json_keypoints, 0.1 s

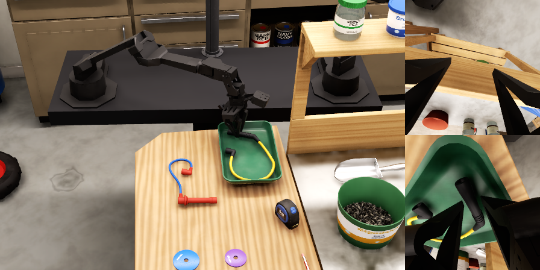R 385 69 898, 21 16 -96, -91 38 -14, 28. L 343 696 1018, 1 -2 -100, -3 100 -2, 66. Camera 1769 -62 2052, -77 1 -64, 2 100 -1
{"right": {"points": [359.6, 49.9, 1013.7, 407.2, 59.3, 901.4, 363.4, 77.8, 894.6]}, "left": {"points": [341.3, 698.5, 1138.0, 341.6, 738.7, 1017.1, 344.3, 652.8, 1019.1]}}

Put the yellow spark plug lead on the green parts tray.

{"right": {"points": [359.5, 49.8, 1013.7, 407.2, 59.2, 901.4, 363.3, 77.6, 894.6]}, "left": {"points": [341.6, 698.6, 1138.0, 341.8, 738.9, 1017.0, 344.5, 652.9, 1019.0]}}
